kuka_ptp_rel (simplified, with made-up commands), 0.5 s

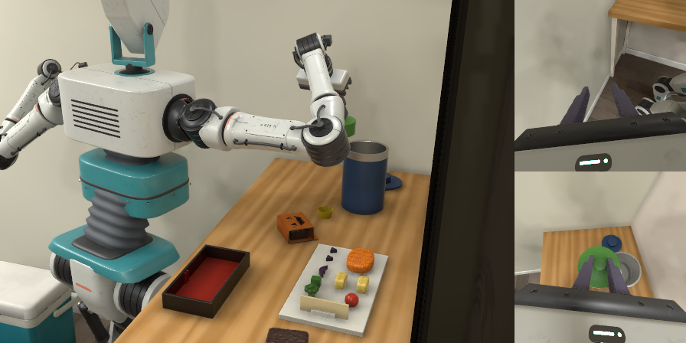R joints 130 89 -96 127 -92 85 36, 442 -380 267, 64 2 -77, 3 -100 -1, 30. L joints -31 43 68 133 -80 98 -29, 301 380 134, 51 -43 -74, -64 -77 0, 52. Torso joints 336. Base. Camera -935 -1092 707, 76 54 -37, 58 -82 0

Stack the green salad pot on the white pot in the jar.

R: PTP_REL {A1 -0.17, A2 0.90, A3 0.41, A4 -1.56, A5 0.51, A6 0.05, A7 -2.78}
R: GRIP(0.0)
L: PTP_REL {A1 0.00, A2 0.03, A3 0.01, A4 0.06, A5 0.01, A6 -0.01, A7 0.07}
